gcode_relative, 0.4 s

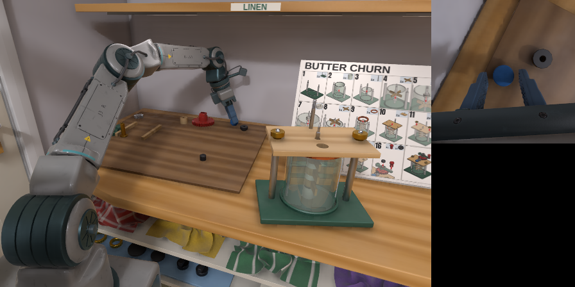R 730 -208 39, 14 -32 -94, -92 -40 0, 43. Base. Camera -259 -333 390, 89 17 -42, 19 -98 0

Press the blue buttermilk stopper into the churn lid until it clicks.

G91 G1 X0.1 Y0.2 Z-0.6 A0.0 B0.0 C0.0 S2.5
